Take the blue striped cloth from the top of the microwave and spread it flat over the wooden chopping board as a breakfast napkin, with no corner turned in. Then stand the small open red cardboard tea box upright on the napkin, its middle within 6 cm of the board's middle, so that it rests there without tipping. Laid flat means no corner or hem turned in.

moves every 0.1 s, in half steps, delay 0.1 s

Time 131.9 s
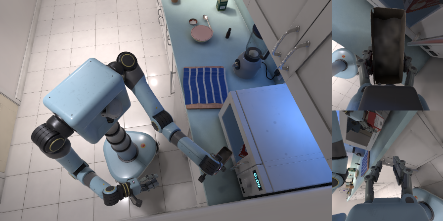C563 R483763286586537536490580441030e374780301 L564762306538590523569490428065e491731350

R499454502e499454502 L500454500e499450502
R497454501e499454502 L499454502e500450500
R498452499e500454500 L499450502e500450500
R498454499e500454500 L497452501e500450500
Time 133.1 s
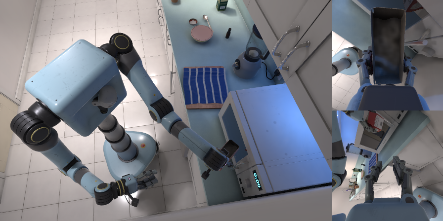C563 R483735286586537536490580441030e374750301 L564733305538589523569490428065e491699351

R499460502e497456503 L497458501e500456500
R499468502e497458508 L497466501e499460502
R500480500e496472505 L499480502e499472502
hold
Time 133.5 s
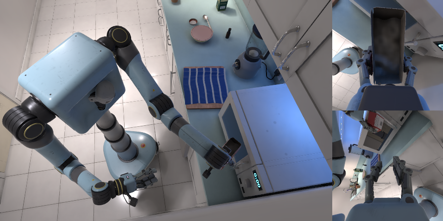C563 R483729286585537536490580441030e374743302 L564727306538590523569490428065e491692351

hold
hold
hold
hold
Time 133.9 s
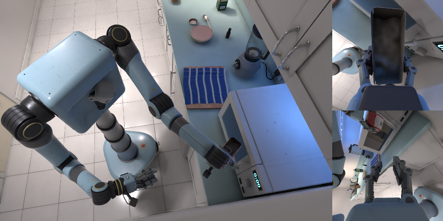C563 R483728286586537536490580441030e373742302 L564727306538590523569490428065e491691352

L497496501
L494500511
L487506523501500503500
L481514546
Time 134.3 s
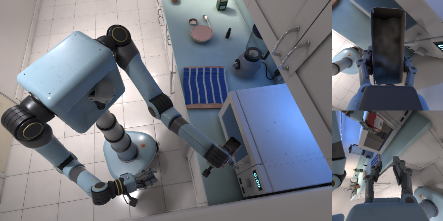C563 R483728286585537536490580441030e373742302 L563727307538590523568490428065e490692352

L478518568501500503500
L473526588
L471528598501500503500
L469532604
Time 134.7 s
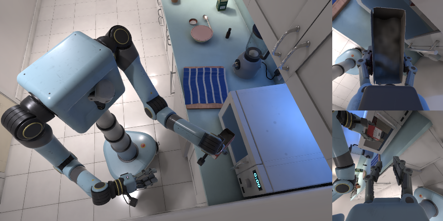C563 R483728286585537536490580441030e373742302 L559731321536590523568491428065e485706358

L471532604502500501500
L473534605503500499500
L477534606504502499500
L479532607504502499500
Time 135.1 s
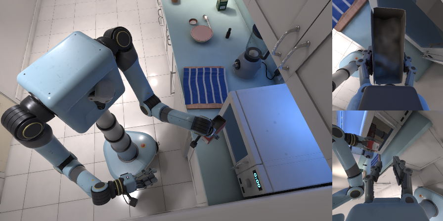C563 R483728286585537536490580441030e373742302 L553738342537590522568491427065e477722370

L483532607503502499500
L487532608503502497500
L491530609
L493528608504502499500
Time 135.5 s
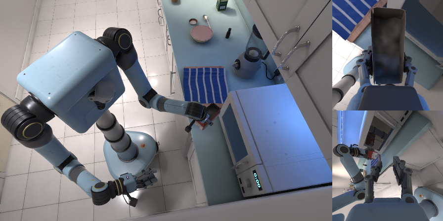C563 R483728286585537536490580441030e373742302 L550745363539589523566491425065e472734387

L498528607503504499500
L502526607503504499500
L506524608502504501500
L510522608
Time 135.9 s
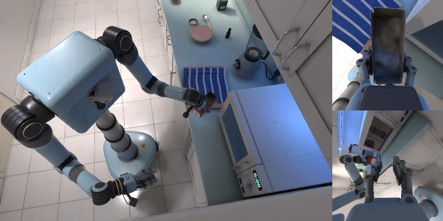C563 R483728286585537536490580441030e373742302 L550751384540589523564491423065e473739413

L515522607501502503500
L517524608503502503500
L519524607501504503500
L519526607501504503500
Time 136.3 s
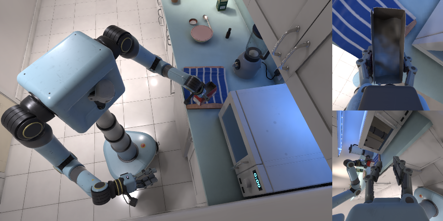C563 R483728286585537536490580441030e373742302 L553756406539589523562493422065e478731445

L518528604
L519534602502502501500
L519538596
L517540578
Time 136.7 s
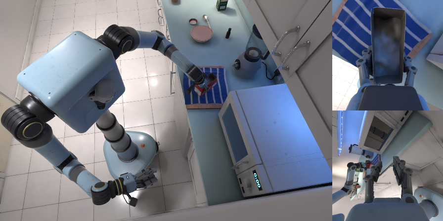C563 R483728286585537536490580441030e373742302 L558764429539589523560494420065e483706475

L511538557
L507530534
L504520518
L502516507
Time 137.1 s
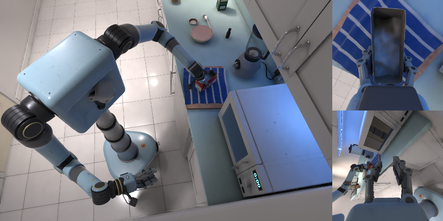C563 R483728286585537536490580441030e373742302 L560770437539589523560494420065e482702479

L499518502
L498514499500502500500
L498510499
hold
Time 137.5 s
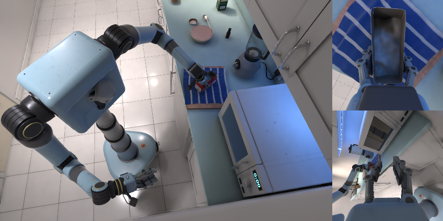C563 R483728286585537536490580441030e373742302 L560774438539589523560494420065e481705478

hold
hold
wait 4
L499498497500500500514
L499496497500500500525
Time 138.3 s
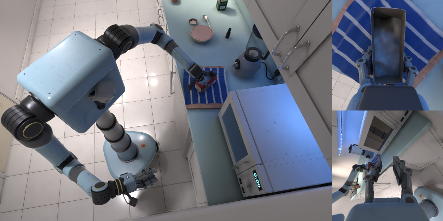C563 R483728286585537536490580441030e373742302 L560774438539589523560494420066e480705478

hold
L499496502
hold
L500496500
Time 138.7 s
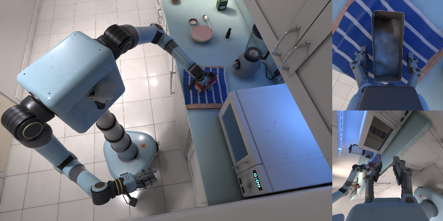C563 R483728286586537536490580441030e373742302 L560774437539589523560494420093e481705478

L493486495
L487470489503498499500
L474442478508498494500
L462422463512496490500
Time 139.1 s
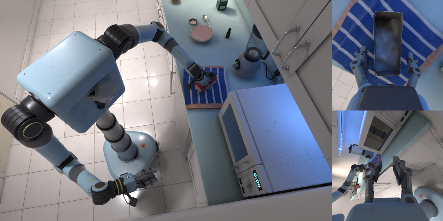C563 R483728286586537536490580441030e373742302 L558770436539589524560495420093e482703479

L452424445515496486500
L447440428516496485500
L445456417516496485500
L446466413516494485500
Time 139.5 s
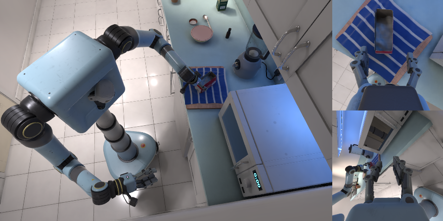C563 R483728286585537536490580441030e373742302 L547755422548581534561497421093e474719468

L452474419518494485500
L460480433518494485500
L472486454516494485500
L482490472516496485500
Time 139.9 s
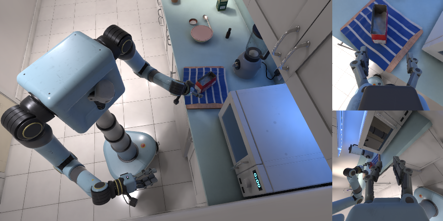C563 R483728285586537536490580441030e373742302 L539751410553573543564499423093e459738442

L491494488
L497498497506498496500
L500500500
hold
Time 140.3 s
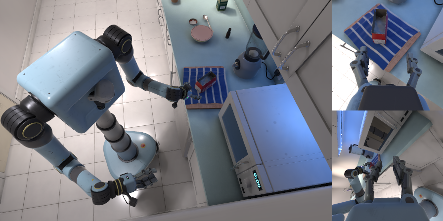C563 R483728286586537536490580441030e373742302 L538749407556567549565500424093e450742428

hold
hold
hold
hold
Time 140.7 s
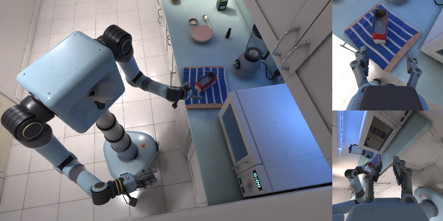C563 R483728286586537536490580441030e373742302 L538750407556567549566500424093e450742428

hold
hold
hold
hold
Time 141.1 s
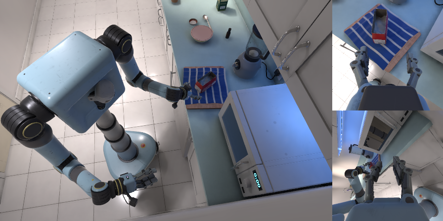C563 R483728286586537536490580441030e373742302 L538750407556567549566500424093e450742428

done
